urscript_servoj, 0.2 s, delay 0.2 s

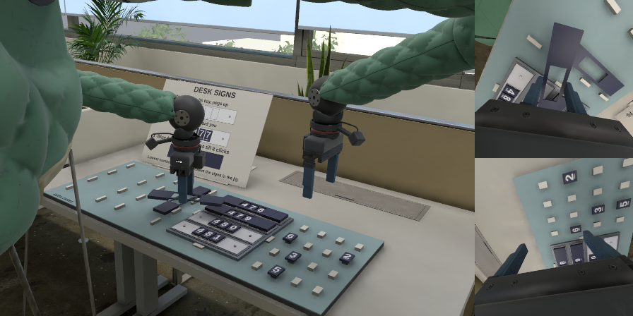R joints 77 85 -107 118 73 -64 -23, 530 -546 146, 0 0 -100, -87 50 0, 110. L joints 66 7 -100 95 64 -80 -3, 580 -222 75, 0 1 -100, 100 -10 0, 42. Torso joints 817. Camera -483 -436 560, 94 8 -34, 9 -100 3
servoj([1.3454, 1.4906, -1.8759, 2.0635, 1.2784, -1.1166, -0.4025]) # right
rq_move(0) # right
servoj([1.1522, 0.1225, -1.7487, 1.6641, 1.1250, -1.3984, -0.0495]) # left
rq_move(159) # left
set_torso([0.817])

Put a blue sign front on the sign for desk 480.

servoj([1.3456, 1.4898, -1.8758, 2.0660, 1.2759, -1.1183, -0.3983]) # right
servoj([1.1557, -0.0441, -1.8066, 1.5899, 1.1356, -1.3775, -0.2996]) # left
rq_move(173) # left
